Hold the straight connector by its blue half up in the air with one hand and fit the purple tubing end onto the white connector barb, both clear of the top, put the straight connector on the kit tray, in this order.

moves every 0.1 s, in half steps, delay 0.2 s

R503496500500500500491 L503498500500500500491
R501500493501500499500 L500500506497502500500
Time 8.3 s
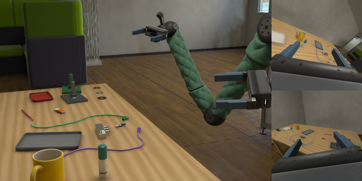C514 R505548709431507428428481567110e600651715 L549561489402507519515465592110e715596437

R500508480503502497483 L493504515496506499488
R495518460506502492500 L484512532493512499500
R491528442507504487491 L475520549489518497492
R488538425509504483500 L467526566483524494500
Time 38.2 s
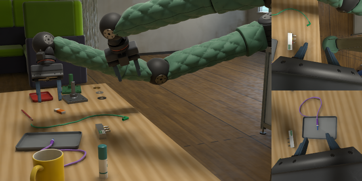C514 R421590573513587453404501473060e524578651 L492571580522586546596473504060e596494507

hold
hold
hold
hold
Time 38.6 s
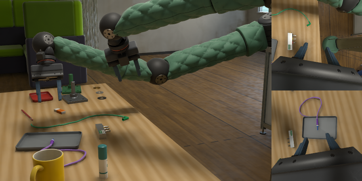C514 R421590573513587453404501473060e524578651 L492571580522586546596473504060e596494507

hold
hold
hold
hold
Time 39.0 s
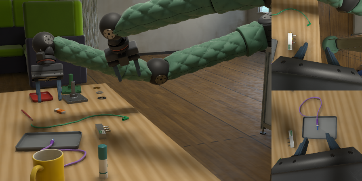C514 R421590573513587453404501473060e524578651 L492571580522586546596473504060e596494507

done
